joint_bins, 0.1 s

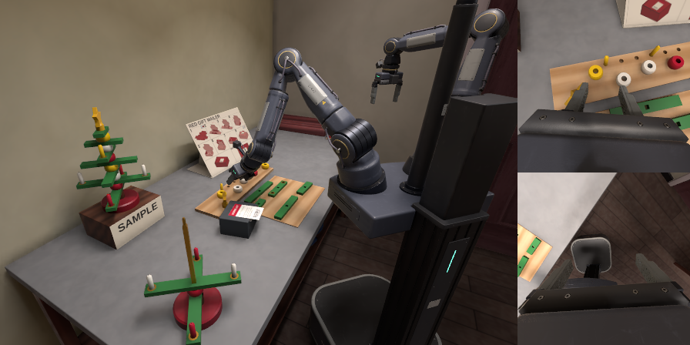R joints -10 11 9 98 -21 79 24, 407 -180 376, 0 0 -100, 0 -100 0, 110. L joints 15 44 -63 123 125 53 40, 328 544 122, 59 31 -75, 46 -89 0, 52. Torso joints 576. Base. Camera -653 719 656, 86 -24 -45, -28 -96 -1

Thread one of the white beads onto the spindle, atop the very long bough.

128 128 128 128 128 128 128 255 126 134 134 121 130 125 128 122 128 128 128 128
